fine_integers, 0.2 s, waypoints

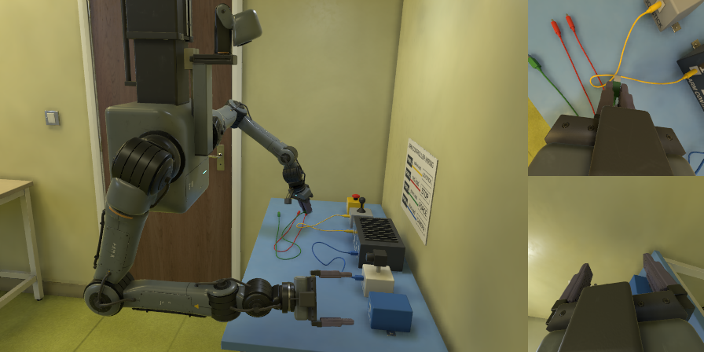R 498 -198 202, 99 10 3, 8 -45 -89, 94. L 390 657 106, 33 38 -86, 75 -66 -1, 14. Base. Camera 398 -1043 720, -12 96 -27, 99 13 2
49754,-19793,20216,-15427,8372,-14955,9400,38960,65690,10638,-25847,-11613,-6904,1376,0,0,0

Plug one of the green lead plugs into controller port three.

49752,-19782,20221,-15423,8376,-14943,9400,42002,61590,11107,-27447,-8883,-7471,701,10,1,-2
